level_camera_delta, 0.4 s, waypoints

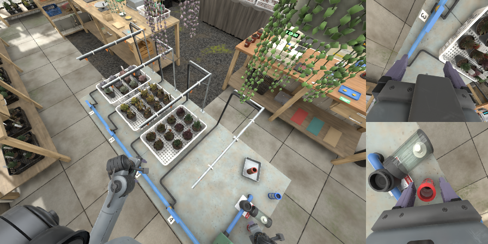R 409 947 -172, 27 96 12, 41 0 -91, 60. L -236 752 117, 11 99 5, 35 -9 93, 94. Base. Camera 1002, 0 87 49, 100 0 0

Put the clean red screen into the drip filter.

R500500500500500500440
